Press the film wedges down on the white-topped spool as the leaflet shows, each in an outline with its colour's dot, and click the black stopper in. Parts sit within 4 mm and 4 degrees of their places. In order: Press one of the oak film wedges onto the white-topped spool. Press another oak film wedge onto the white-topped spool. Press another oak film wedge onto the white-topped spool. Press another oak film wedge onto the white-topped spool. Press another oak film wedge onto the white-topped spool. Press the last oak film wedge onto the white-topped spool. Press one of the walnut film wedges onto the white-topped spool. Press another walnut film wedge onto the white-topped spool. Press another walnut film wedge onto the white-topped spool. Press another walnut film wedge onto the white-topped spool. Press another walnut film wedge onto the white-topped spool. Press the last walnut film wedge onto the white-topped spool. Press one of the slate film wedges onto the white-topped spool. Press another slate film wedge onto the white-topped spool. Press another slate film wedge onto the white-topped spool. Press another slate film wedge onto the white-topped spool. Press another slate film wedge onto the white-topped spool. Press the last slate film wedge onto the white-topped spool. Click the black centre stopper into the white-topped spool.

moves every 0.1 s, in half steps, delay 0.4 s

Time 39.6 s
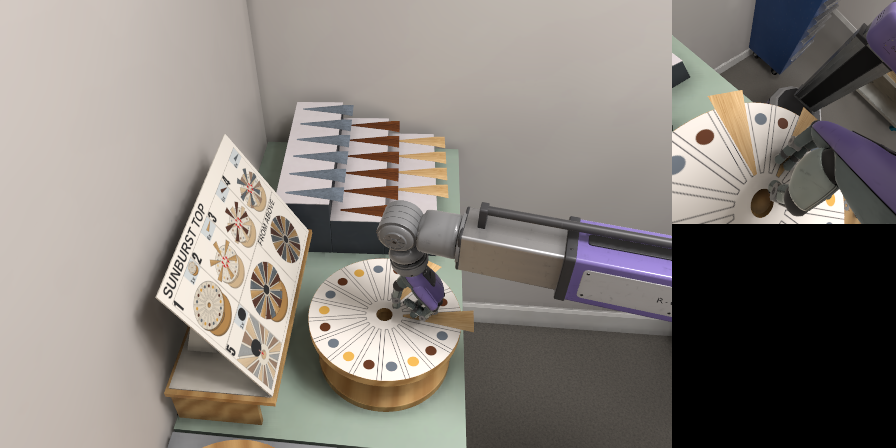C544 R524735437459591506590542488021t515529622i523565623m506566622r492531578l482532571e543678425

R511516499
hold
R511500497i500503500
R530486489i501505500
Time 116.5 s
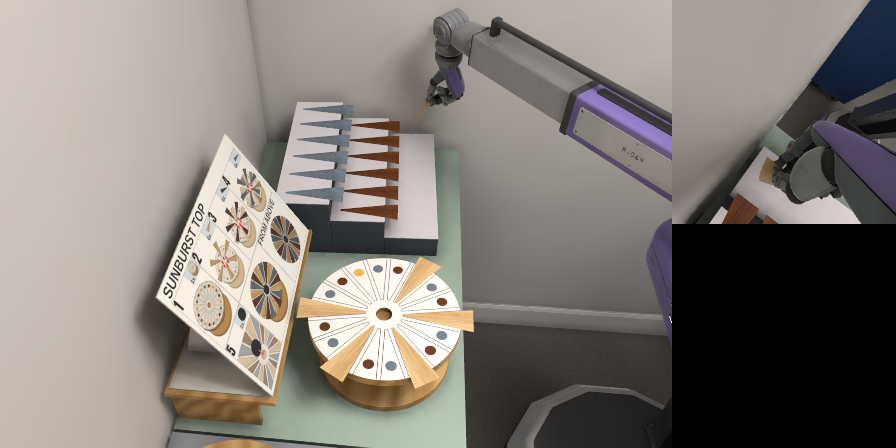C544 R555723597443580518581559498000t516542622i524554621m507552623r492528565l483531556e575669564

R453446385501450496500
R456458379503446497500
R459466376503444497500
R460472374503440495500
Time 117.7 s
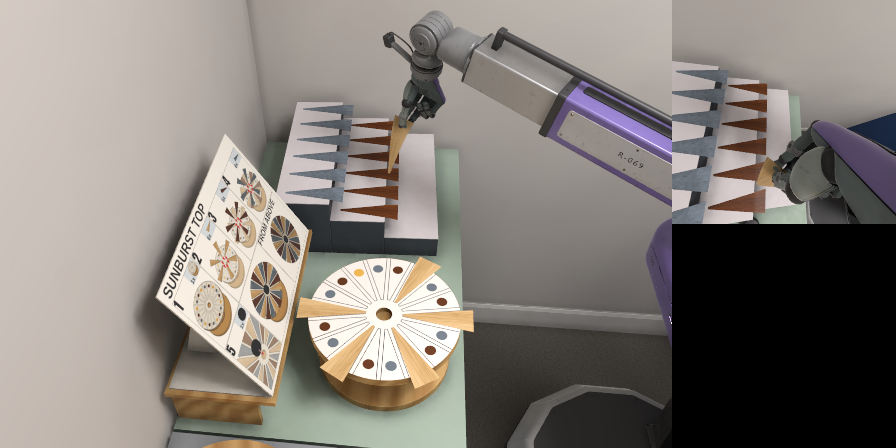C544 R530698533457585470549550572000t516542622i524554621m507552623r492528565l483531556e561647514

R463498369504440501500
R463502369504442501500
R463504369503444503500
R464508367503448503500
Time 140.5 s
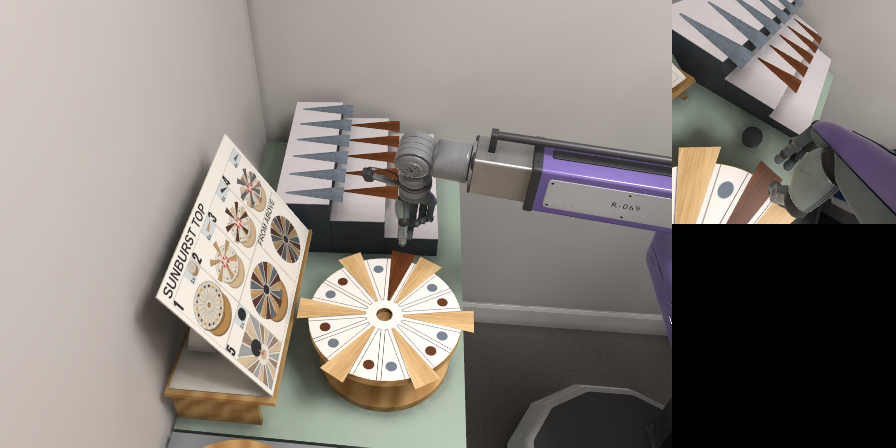C544 R526727477489591459523542588023t515529622i524566623m506566623r491531578l482532570e553671465

R466532413498504501500
R471536437
R479536462
R489524485
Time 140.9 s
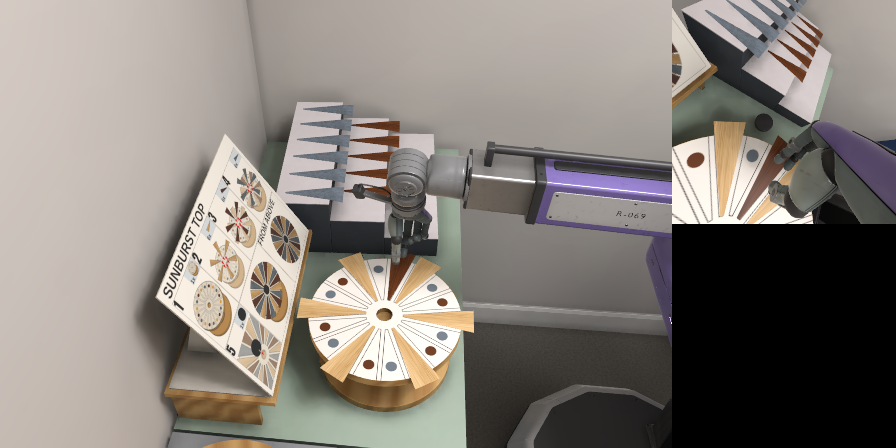C544 R521727461488591460526541587022t515529622i524566623m506566623r491531578l482532570e548671452

R500506500
R511492523
R520484544i500502500
R519492540
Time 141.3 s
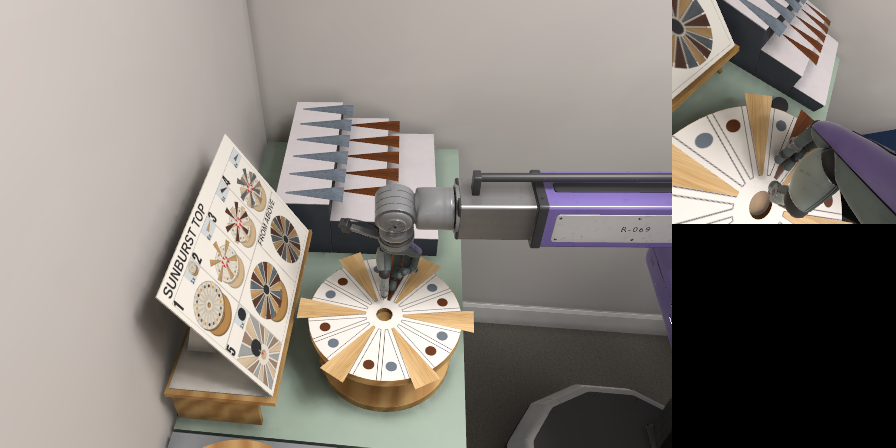C544 R515735447487591460528542586022t515529622i524566623m506566623r491531578l482532570e543677441

R510510517
R503514503
R503504503
R513492520
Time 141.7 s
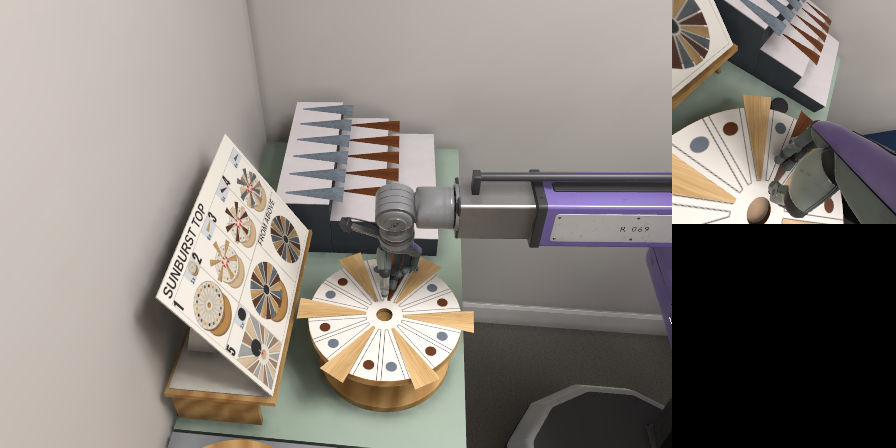C544 R516734451487591460528542586022t515529622i524566623m506566623r491531579l482532570e544677444

R522484536
R521492532
R511510515
R501514502
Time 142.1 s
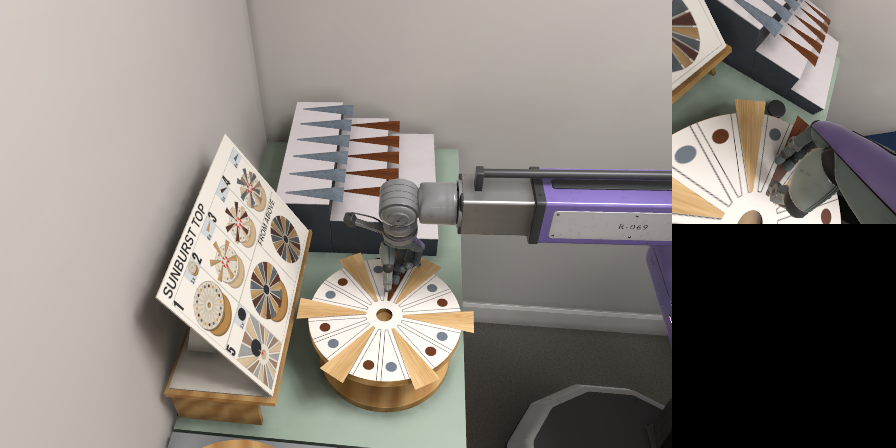C544 R518735453487591460528542586021t515529622i524564623m506565622r491531579l482532570e545678446

R501504504
R506492518
R512484534
R511494530
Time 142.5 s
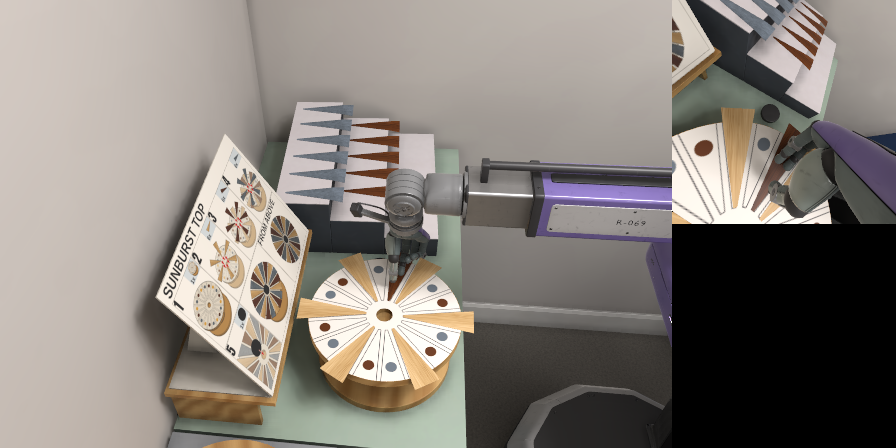C544 R521735458487590459528543586022t515529622i524566623m506566623r491531579l482532570e548677450

R507512514
R501514502
hold
hold
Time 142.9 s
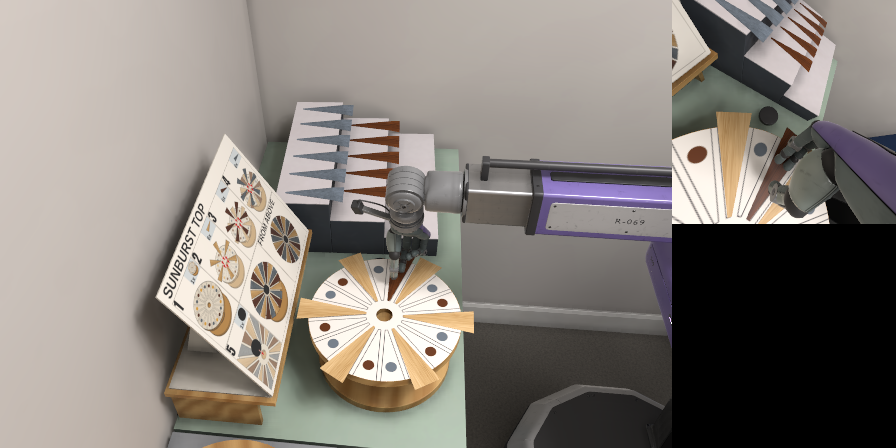C544 R521734462487591460528542586022t515529622i524566623m506566623r491531579l482532570e549676453

R506488526498510501500i500503500m500502500
R514474559493524502500i500504501m500502501
R523474597488548507500i500502500
R531486621484570513500
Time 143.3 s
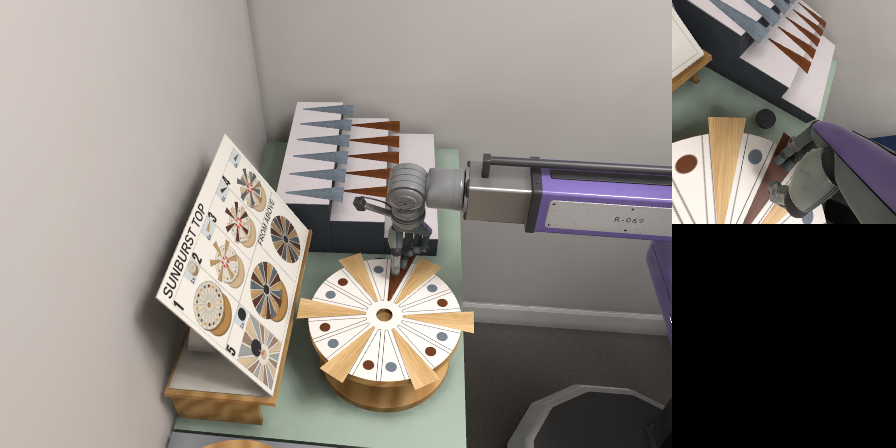C544 R522735464487591460528542586021t515529622i523564623m506565622r491531579l482532570e549678454

R536498635483586516500i500499500
R536506635485594519500
R534512635490596522500
R531518630494592523500
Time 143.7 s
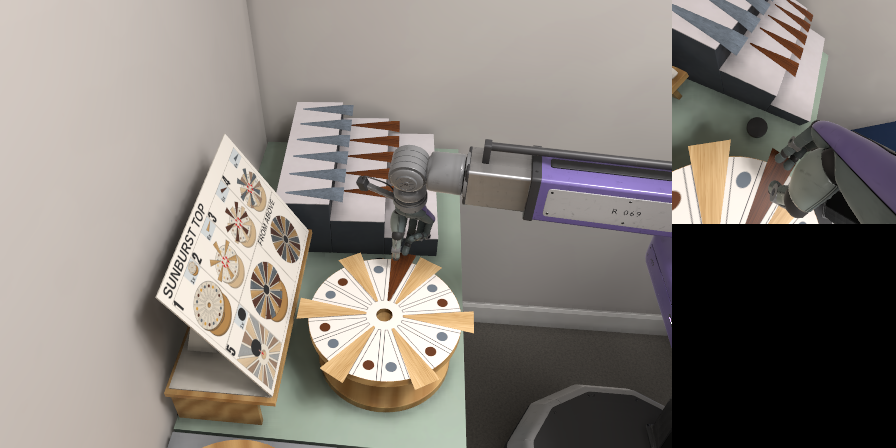C544 R524732474478589459540547579024t515529622i523568623m506567623r491531579l482532570e551675464

R529522623496582522500
R523526613499570518500
R516528591501544511500
R509528568503522505500
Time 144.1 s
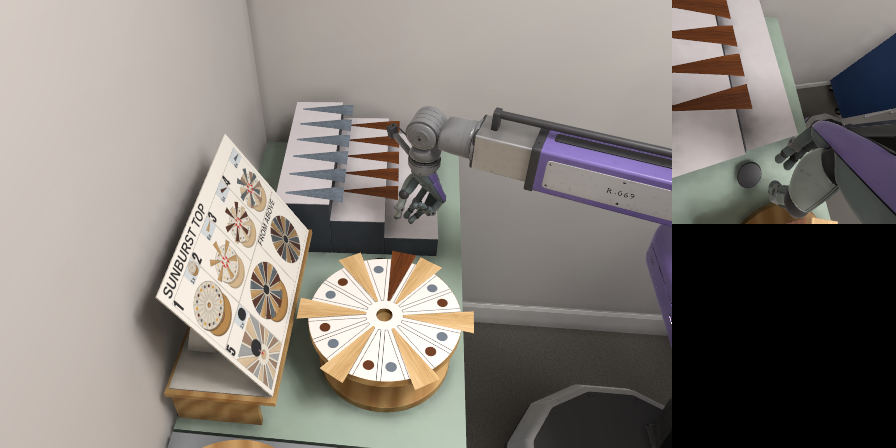C544 R529732502445579475571561536023t515529622i523567623m506567623r491531579l482532570e561676489

R504520542
R501514521
R501508504
hold
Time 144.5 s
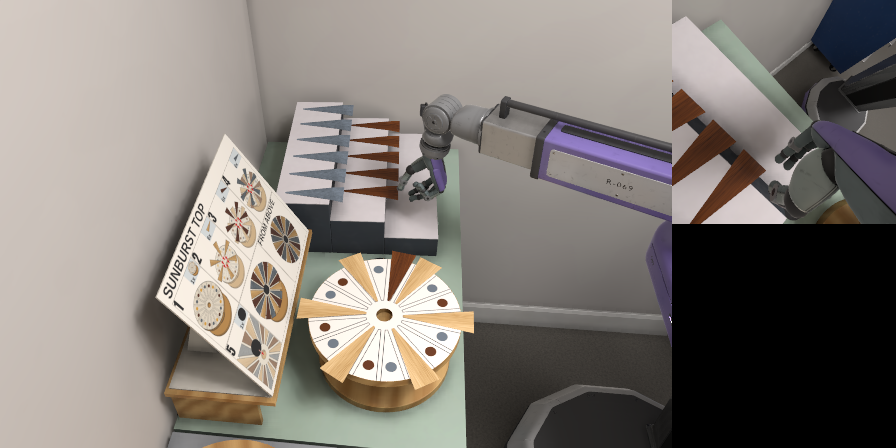C544 R533738525430571504571570500023t515529622i523567623m506567623r491531579l482532570e569681505

hold
R500498500
hold
hold
